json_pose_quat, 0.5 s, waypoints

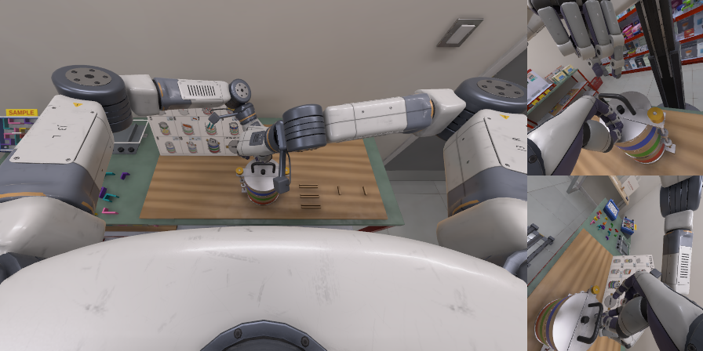R 384 24 288, 27 -5 -96, 23 97 1, 22, tips 15 21 125, 15 72 126, 6 44 74, -10 40 66, -21 39 60. L 444 18 184, -22 -2 -98, 69 70 -16, 0, tips 17 -46 121, 23 -54 124, 6 -53 121, -10 -43 56, -22 -42 51. Base. Head 0 63. Camera 109 0 718, 46 0 -89, 0 -100 0
{"right": {"position": [0.384, 0.024, 0.288], "rotation": [0.138, 0.114, 0.984, -0.010], "gripper": 0.022, "thumb": [0.015, 0.021, 0.125], "index": [0.015, 0.072, 0.126], "middle": [0.006, 0.044, 0.074], "ring": [-0.010, 0.040, 0.066], "little": [-0.021, 0.039, 0.060]}, "left": {"position": [0.444, 0.018, 0.184], "rotation": [0.097, -0.384, -0.917, 0.050], "gripper": 0.000, "thumb": [0.017, -0.046, 0.121], "index": [0.023, -0.054, 0.124], "middle": [0.006, -0.053, 0.121], "ring": [-0.010, -0.043, 0.056], "little": [-0.022, -0.042, 0.051]}, "base": [0.000, 0.000, 0.000], "head": [0.001, 1.101]}

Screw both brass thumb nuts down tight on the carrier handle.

{"right": {"position": [0.396, 0.083, 0.234], "rotation": [0.138, 0.132, 0.981, -0.019], "gripper": 0.021, "index": [0.015, 0.073, 0.126]}, "left": {"position": [0.444, 0.022, 0.166], "rotation": [0.099, -0.383, -0.917, 0.042], "thumb": [0.016, -0.048, 0.120], "index": [0.022, -0.051, 0.123], "middle": [0.006, -0.052, 0.123], "little": [-0.021, -0.042, 0.051]}}
